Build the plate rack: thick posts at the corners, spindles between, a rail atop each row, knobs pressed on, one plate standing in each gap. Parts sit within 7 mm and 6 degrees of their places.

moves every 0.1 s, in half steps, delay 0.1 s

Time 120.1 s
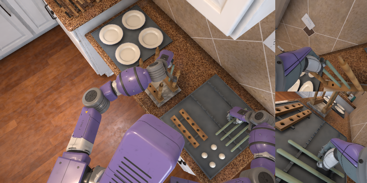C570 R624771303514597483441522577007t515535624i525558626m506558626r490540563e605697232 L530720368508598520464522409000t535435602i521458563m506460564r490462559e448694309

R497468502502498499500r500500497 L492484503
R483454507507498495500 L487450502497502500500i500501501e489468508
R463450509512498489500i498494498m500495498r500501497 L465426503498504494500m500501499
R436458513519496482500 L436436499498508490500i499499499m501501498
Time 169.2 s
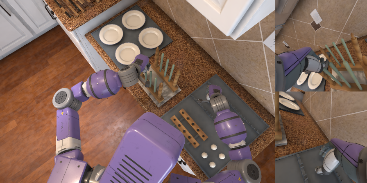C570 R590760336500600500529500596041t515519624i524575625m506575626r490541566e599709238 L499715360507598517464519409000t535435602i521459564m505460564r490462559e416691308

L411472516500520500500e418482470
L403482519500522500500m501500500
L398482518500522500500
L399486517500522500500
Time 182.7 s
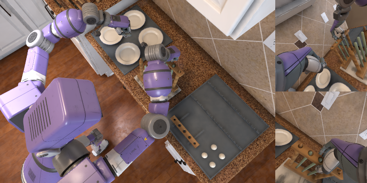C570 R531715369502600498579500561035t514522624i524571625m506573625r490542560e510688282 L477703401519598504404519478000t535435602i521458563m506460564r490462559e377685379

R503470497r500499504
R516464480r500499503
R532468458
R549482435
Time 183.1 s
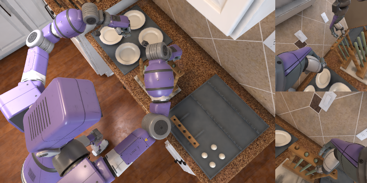C570 R533709366502600499579499561036t514522624i524572625m506573625r490541565e511686281 L477703401519598504404519478000t535435602i521458563m506460564r490462559e377685379

R562494416
R568500410499500502500
R569500408e543510415
R564504410e536508415
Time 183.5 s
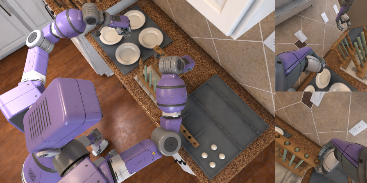C570 R546707349501600499579500561036t514522624i524572625m506573625r490540566e520688267 L477703401519598504404519478000t535435602i521458563m506460564r490462559e377685379

R557510412t501498500i500503500m500502500e528514416
R543526414e520526414
R529544417e514532412
R511562421501500503500t500499500e506538411
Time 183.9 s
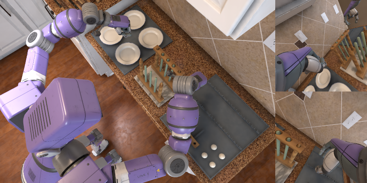C570 R556711330501600499579500561039t515520624i524574625m506574625r490540566e527691249 L477703401519598504404519478000t535435602i521458563m506460564r490462559e377685379

R500574423e500540409
R493582423
R491586425
R490580426
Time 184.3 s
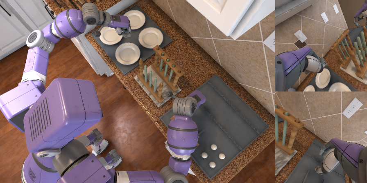C570 R556727314501600500579500561040t515519624i524575625m506575625r490540566e527700230 L477703401519598504404519478000t535435602i521458563m506460564r490462559e377686379

R491586425
R491584425
R492582427
R497584435
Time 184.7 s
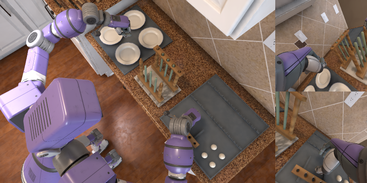C570 R554745298501600500579500561040t515519624i524575625m506575625r490540566e523704211 L477703401519598504404519478000t535435602i521458563m506460564r490462559e377685379

R503588444e479496446
R508578460
R509562475
R506536489
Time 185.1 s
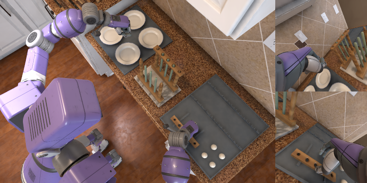C570 R555761288500600500579500561040t515519624i524575625m506575625r490540566e518704200 L477703401519598504404519478000t535435602i521458563m506460564r490462559e377685379

R503512497
hold
hold
R500504500502500501500
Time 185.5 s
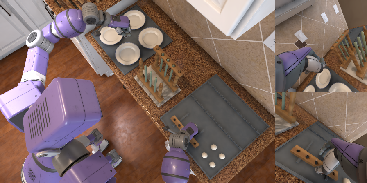C570 R555764287500600499579500561040t515519624i524575625m506575625r490540566e517706199 L477703401519598504404519478000t535435602i521458563m506460564r490462559e377685379

R500512500
R500524500
R498532499500498500500
R498528499
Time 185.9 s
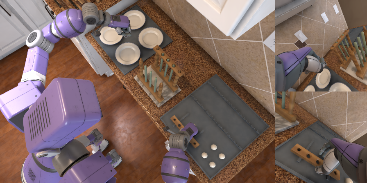C570 R555768287500600500579500561040t515519624i524575625m506575625r490540566e517707199 L477703401519598504404519478000t535435602i521458563m506460564r490462559e377685379

R500518500
hold
R500502500
R500500500t500503500i500498500m500498500
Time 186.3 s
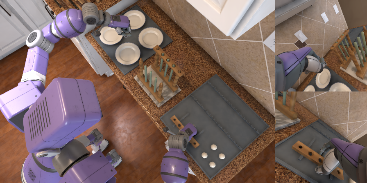C570 R555771287500600500579500562040t515519624i524575625m506575625r490540566e517708200 L477703401519598504404519478000t535435602i521458563m506460564r490462559e377685379

Rt500505500i500496500m500496500
Ri500496500m500496500
Rt500504500i500496500m500496500
Rt500504500i500496500m500496500
Rt500504500i500496500m500496500
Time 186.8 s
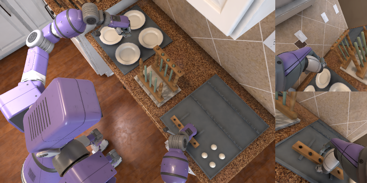C570 R555771287500600500579500562031t515524624i524570625m506570625r490540566e516708200 L477703401519598504404519478000t535435602i521458563m506460564r490462559e377685379

Rt500501500i500496500m500495500
Rt500502499i499500500m500499500
Rt500507498i499498499m500498499r500500499
Rt501513497i499497499m500497498r500500497
R500498500i500496499
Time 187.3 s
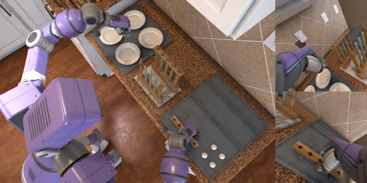C570 R555771287500600500579500562027t515526624i523568625m506568625r490540565e517708200 L477703401519598504404519478000t535435602i521458563m506460564r490462559e377685379

R500488500i500495499m500495498r500500497
R500472500r500500497
R501452504
R501436509r500500497
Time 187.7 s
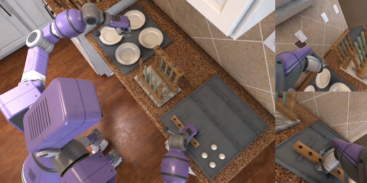C570 R555769287500600500579500562026t515527624i524568625m507568625r490540562e517707199 L477703401519598504404519478000t535435602i521458563m506460564r490462559e377685379

R500418519
R500406530r500501497
R499398538
R499396538e523478538
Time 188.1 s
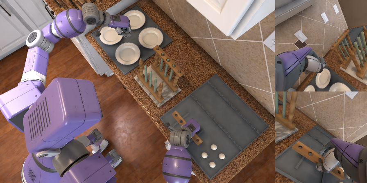C570 R555752290500600500579500562026t515527624i524568625m507568625r490541558e519703201 L477703401519598504404519478000t535435602i521458563m506460564r490462559e377685379

R499396538r500501499
R499396538
R499398538
R499398540r499501499
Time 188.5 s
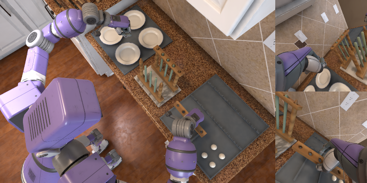C570 R555730298500600500579500562026t515527624i524568625m507568625r490542557e524699210 L477703401519598504404519478000t535435602i521458563m506460564r490462559e377685379

R494404540
R486410544
R473430548
R457450557500502500500e508476567
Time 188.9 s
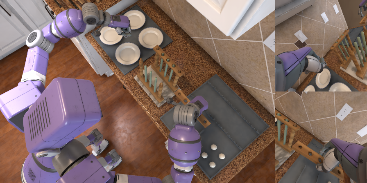C570 R554710307500600500579500562026t515527624i524568625m507568625r489543556e528694224 L477703401519598504404519478000t535435602i521458563m506460564r490462559e377685379

R439476563
R427490569
R419498573
R417498572
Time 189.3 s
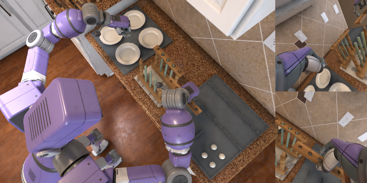C570 R542703320500600500579500561026t515527624i524568625m507568625r489543556e528691239 L477703401519598504404519478000t535435602i521458563m506460564r490462559e377685379

R417500572e482492581
R420500571e482472574
R424502571e480470569
R427506568e479466565
